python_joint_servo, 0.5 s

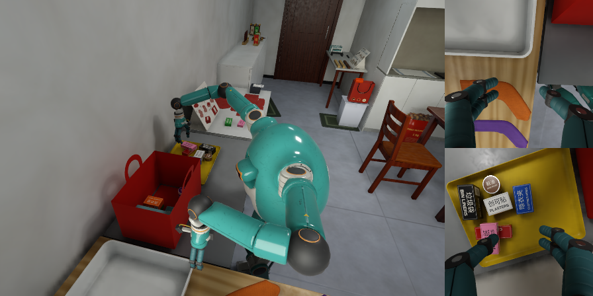R joints 83 95 -83 82 111 -80 -50, 427 -518 174, -12 10 -99, 61 79 1, 66, tips 0 -42 146, 12 41 147, -12 41 147. L joints 105 96 -89 124 -78 78 -65, 385 322 231, 0 0 -100, -40 -92 0, 68, tips 0 43 146, 12 -42 147, -12 -42 147. Torso joints 457. Base. Camera 410 779 986, -15 -81 -57, -99 16 3
right.servo_j([1.450, 1.661, -1.450, 1.437, 1.941, -1.400, -0.865])
right.gripper.move(0.066)
right.move_thumb(0.000, -0.042, 0.146)
right.move_index(0.012, 0.041, 0.147)
right.move_middle(-0.012, 0.041, 0.147)
left.servo_j([1.829, 1.667, -1.556, 2.160, -1.364, 1.365, -1.129])
left.gripper.move(0.068)
left.move_thumb(0.000, 0.043, 0.146)
left.move_index(0.012, -0.042, 0.147)
left.move_middle(-0.012, -0.042, 0.147)
torso.move(0.457)
base.move(0.000, 0.000, 0.000)

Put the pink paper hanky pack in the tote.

right.servo_j([1.247, 1.585, -1.472, 1.107, 2.025, -1.307, -1.177])
right.gripper.move(0.067)
right.move_thumb(0.000, -0.043, 0.146)
right.move_index(0.012, 0.042, 0.147)
right.move_middle(-0.012, 0.042, 0.147)
left.move_thumb(0.000, 0.043, 0.145)
